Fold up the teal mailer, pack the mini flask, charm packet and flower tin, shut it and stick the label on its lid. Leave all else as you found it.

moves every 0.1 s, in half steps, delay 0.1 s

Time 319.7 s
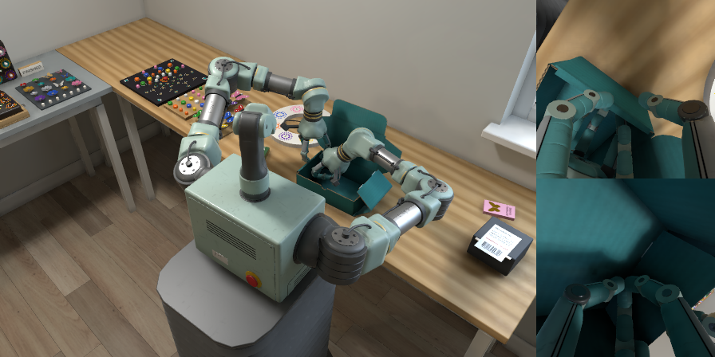C541 R535757540452581534434441547000t500490646i507502646m494502646e600712460 L529741547499600499450500587043t500526647i522488646m468480650e461670556

Li500498501m507505497
L500512500m506505498
Rt500499500i499500500m500502500 L501514498i500497502m504503498
R497498500500502500500t500501500 L503514500
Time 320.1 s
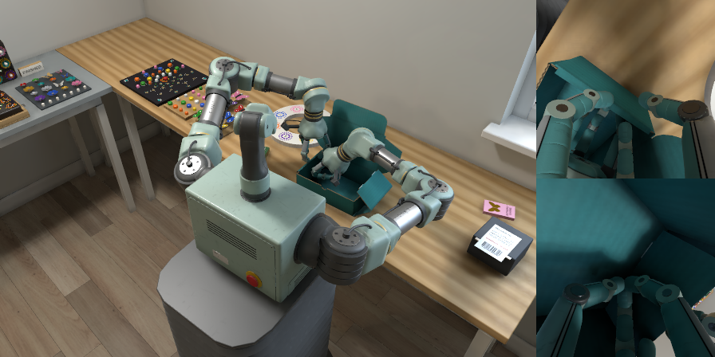C541 R535757540452581534434441547000t500490646i507502646m494502646e600712460 L529741547499600499450500587037t500526647i523489645m475486647e461671556

R494498501500506500500i499500500 L503514500i500496503
R493500502500508500500t500502500m501502500
R493500502500508500500t500502500m502502500 Li500495503
R493500505500508500500t500503500 Li500494504
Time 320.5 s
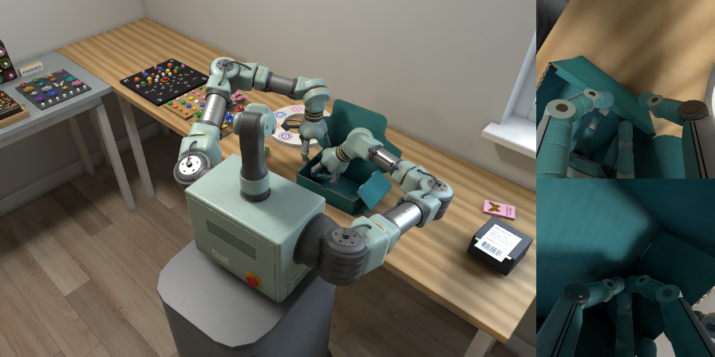C541 R534757540453581535435441548001t500490646i507503647m493503647e600712460 L530742547498600499450500587036t500526647i523489645m477487646e462671556

R493500505500508500500t500503500i500501500m499503500
Rt500500499i498499499m501501499
Rt500502498i495498497m504500498 Li500493504
Ri495498497 Lm501500500
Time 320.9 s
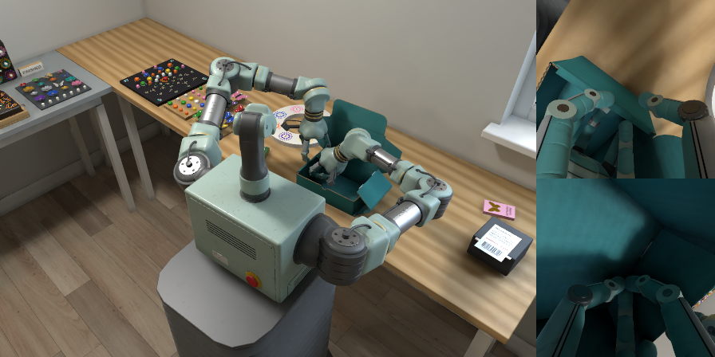C541 R534757541455581537437441551000t500491647i508503647m494503646e599712461 L529741547498600498450500587036t500526647i522489646m477487646e462671556

Rt500503498 Li501492504
Li501491504
Rm504500499 L500516500504498498500
Rt500503499 L498514499509498489500
L498510499514498478500i501490504
L496508499519500472500
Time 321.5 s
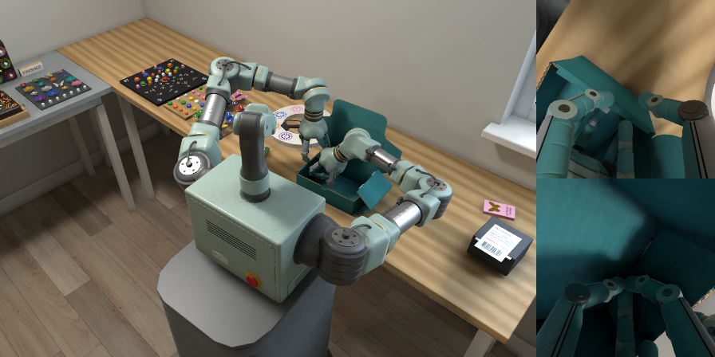C541 R534757541455581538438441551000t500491646i507502646m494503646e599711461 L529741547501600500450500587035t500526647i522489646m478487646e459671556

L496508499521498470500i501489503
L496508499514488478500i501489503e468508505
L497510500510478487500
L499512502504470495500
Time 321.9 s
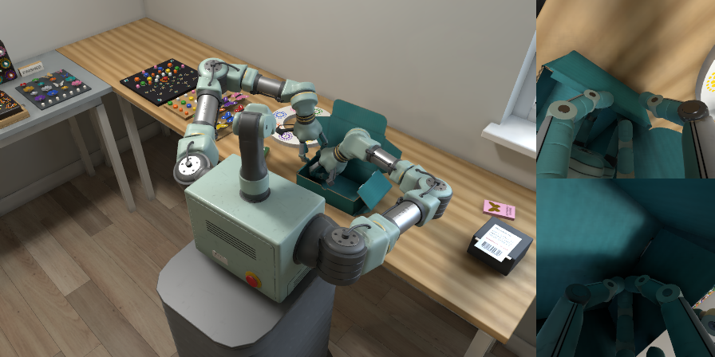C541 R534757541455581538437441551000t500491646i507502646m494502646e599711461 L529740547515599509449500586035t500526647i522488647m478487646e452672557

L499512502503468500500i502490503
L503514502497476508500
L506516502492486514500i502489503
L508516503485494519500
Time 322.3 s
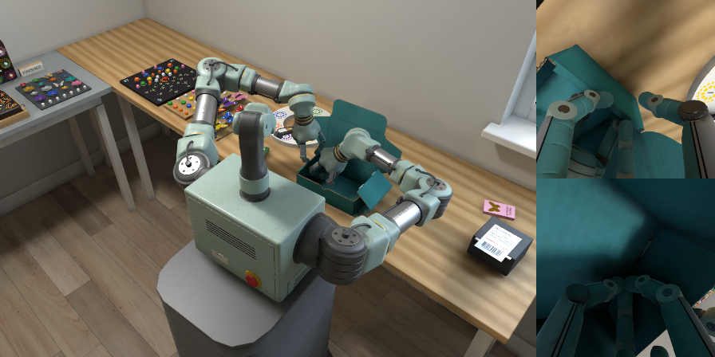C541 R534757541455581538438441551000t500491646i507502646m494502646e599711461 L528740547513599511435500576035t500526647i522488647m478487646e453671557

L508518503484498520500
L506518502486500517500
L506522499490500513500m498500501
Li500488502m497500502
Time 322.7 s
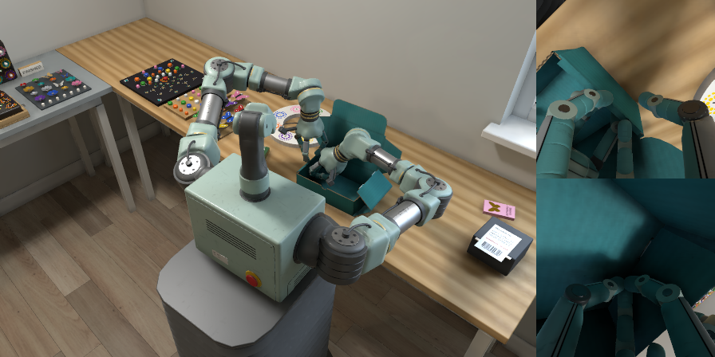C541 R534757541455581538438441552000t500491646i507502646m495502646e599711461 L528741548502600501434500575035t500526647i524488648m480487645e458671556

L500520497499498504500
Li499487501m496500504
Lm495500504
Li498487501
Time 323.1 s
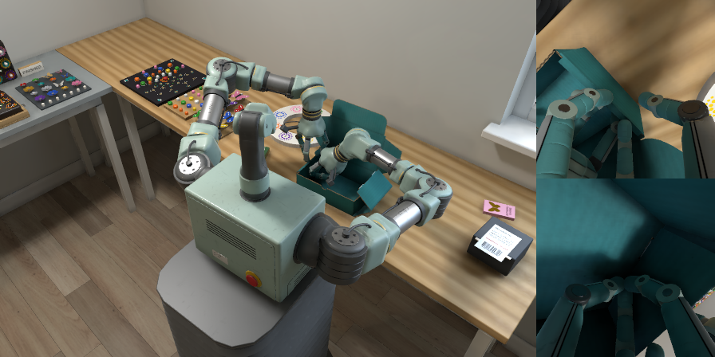C541 R534757541455581538438441552000t500491646i507502646m494502646e599711461 L529741548500600499434501575035t500526647i524488648m480487644e459671556

Rm503501499 L498520496i498486501m493500505
L498520496499498504500i497486500
L500518497493498512500m492500505
L500514497487496520500i496486500m491500505
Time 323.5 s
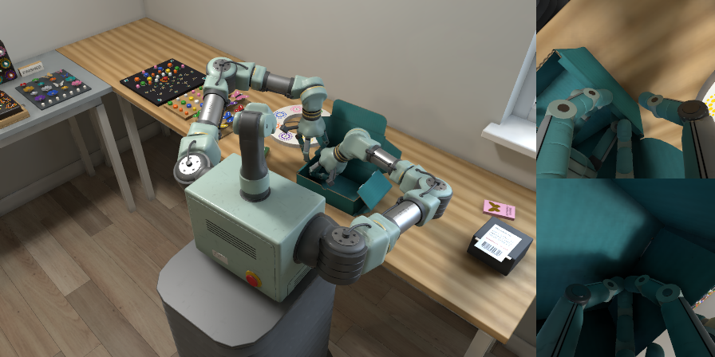C541 R534757541455581538438441552000t500491646i507502646m494502646e599711461 L529741548501600499434501575035t500526647i525488647m481487645e460671556

L502514494485482519500i496486500m490500505
L500516490494468511500m489500505
L495520491507470498500i498494499
Ri496498498 L491522493516482490500i501507500m486496506
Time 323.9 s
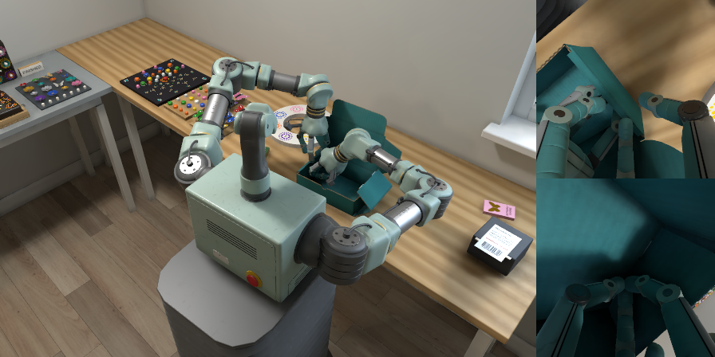C541 R534757541455581537438441552000t500491646i507502646m494503646e599711461 L530740547494600493428501570037t500526647i520475647m482490645e463671555

L489524494515494491500i501510499m486494506
L492526497i501510500m484494507
L494528498502500501500i501507500m484493507
L496530499i500504500m483492507
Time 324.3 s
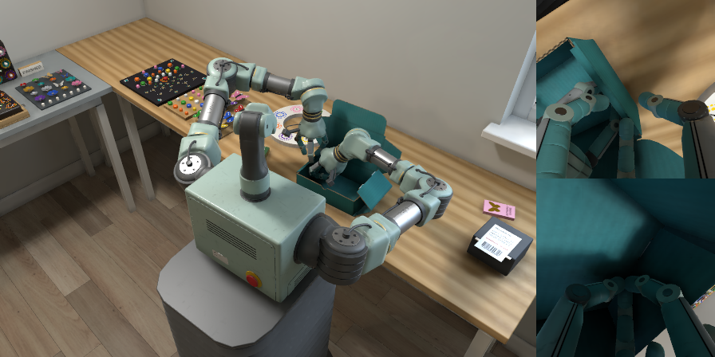C541 R534757541455581538438441551000t500491646i507502646m494503646e599711461 L529741547502600501423501564034t500526647i521482647m481491645e459671556

Li501505500
Rt500504499 Li501506499m481490507
Lm480489507
Li501507499m479488507
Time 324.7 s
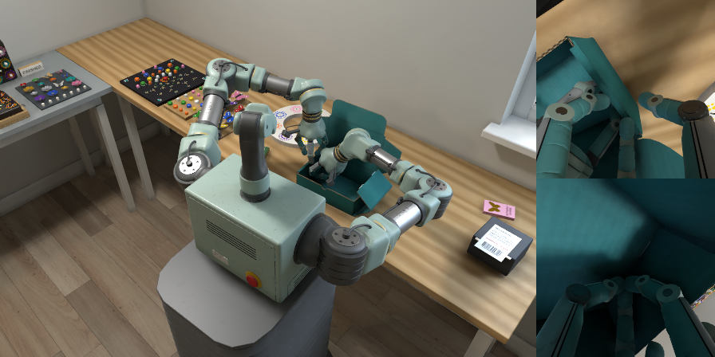C541 R534757541455581538438441551000t500491646i507502646m494503646e599711461 L530741547503600501423502564034t500526647i522482647m482491645e459672556

Li501508499m478487507
R497498500m503500498 Lm477486507
Rt500503498i495498498 Li501509499m476485508
L492530501i501510499m475484508
L492534501m474483508
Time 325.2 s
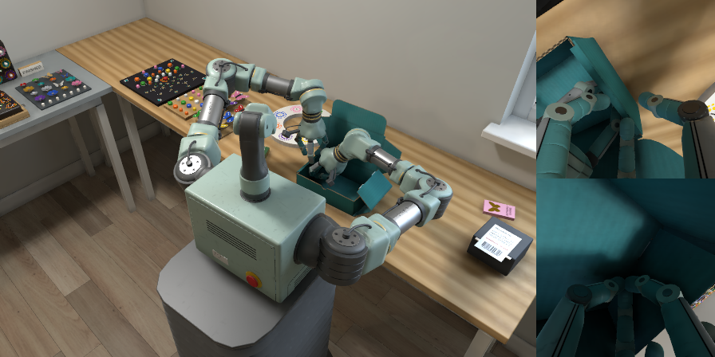C541 R534757541455581537438441551000t500491646i507502646m494503646e599711461 L530741546503600501423502564034t500526647i522483647m481491644e459672556

L490536503i501511499m474482508
Rm504500499 L490538503i501512499m473481508
R499500502 Lm473480507
Li501513498m472480507
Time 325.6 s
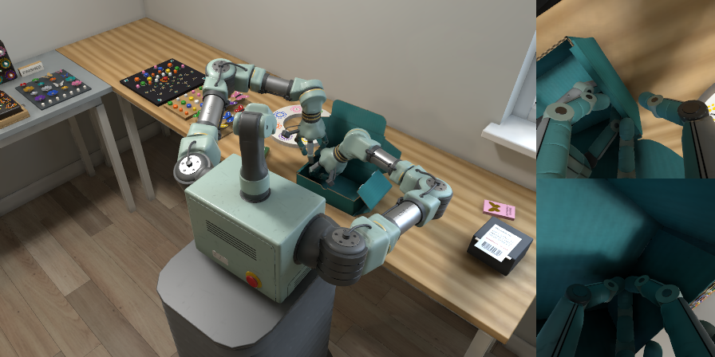C541 R534757541455581538438441551000t500491646i507502647m494503646e599711461 L530741547504600501423502564034t500526647i522482647m482491644e459672557

Li501514498m472479507
L490536503i501515498m471479507
Li501516498
Lm471478507
R496500505 Li502517498
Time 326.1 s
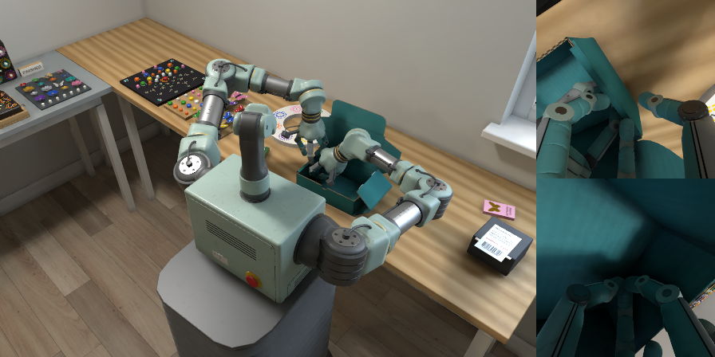C541 R534757541455581538438441551000t500491646i507503647m494503646e599712461 L529742547504600501423502564034t500526647i522483647m481491643e459672557

R495500506 Li502517498m471476508
Li502518497
Li502517497m472475508
R500500500
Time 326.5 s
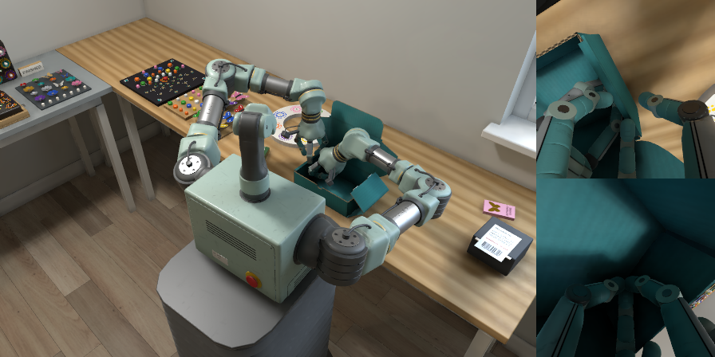C541 R533757541455581538438441551000t500491646i507503647m494504646e599712461 L529742547504600502423502563033t500526647i522488647m480492643e459672557

Li502514497m472474507
R501500498 L493528499m472473507
R504500498 L493520499
L493514499m472472507
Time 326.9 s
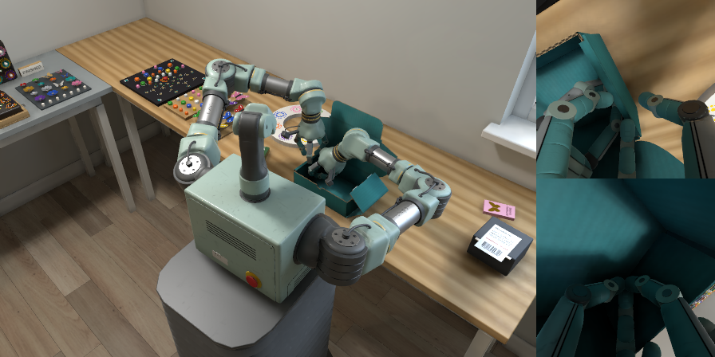C541 R533757541455581538438441551000t500491646i507503647m494504646e599712461 L529742547503600502423501563035t500526647i524491646m478489644e459672557

L496508499
Li499507498m478478505
Li501502501m499497501
Li501498502m512505499
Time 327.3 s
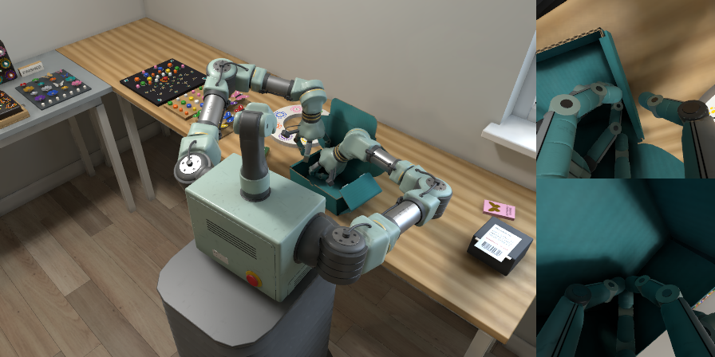C541 R534757541455581537438441552000t500491646i507503647m494504646e599712461 L529742547501600500423501564054t500526647i524501643m456468651e459672556

L497504498i501496503m516509499
Li501493503m518510498
Li501492504m518512497
Rm503499498 Li501492504m517511496
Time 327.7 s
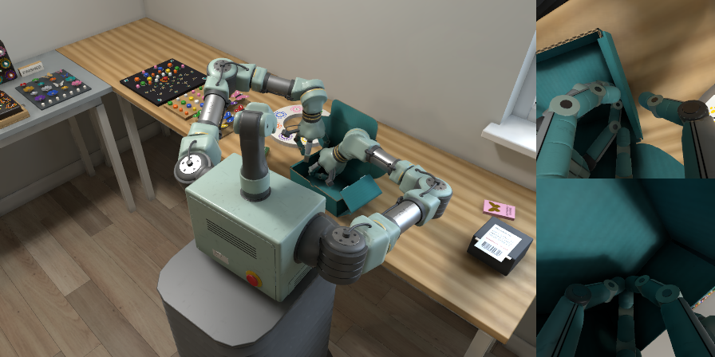C541 R533757541455581538437441551000t500491646i507503647m494504646e599711461 L529742547501600500423500564043t500526647i524498644m469478650e459672556

Li502492504m509508497
R503490490t500502499i497498498m503499499 L498502499t500505500i506488504m497502499
R517454462t500491501i507504500m493505501 L500490500i508486504m493499500
R532414433500502500500t500478501i523513501m476515502 L500478497503502500500i509485503m492499500
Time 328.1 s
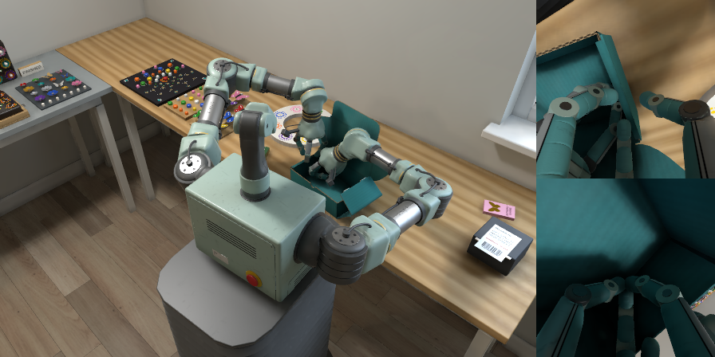C541 R534756541455581537438441551000t500491646i507503647m494504646e599711461 L528742547500600500423500564039t500529647i526490647m478486647e460672556

R546386412498504499500t500469501i530518501m469519501 L499472492503508500500i501496499m495499500
R551382403497508498500i527516500m473515500 L498478486503516500500i497501498m498500500
R558390400495512496500t500483499i516510499 L497488485500522500500
R565404398494514495500m493503499 L497492485500524500500m501500500
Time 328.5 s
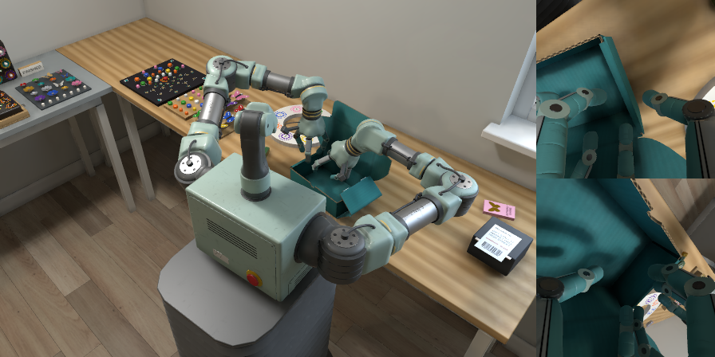C541 R541738526457582538439442554067t500460647i537520648m464522648e609699451 L528739546500600501427499568048t500531647i528483647m472485647e459669556

R577430392494514495500i502502499 L495494486500524500500
R586454384494514495500t500499500 L497494488500522500500
R591478378494516495500i499500500 L497496490500516500500
R593494375494516495500
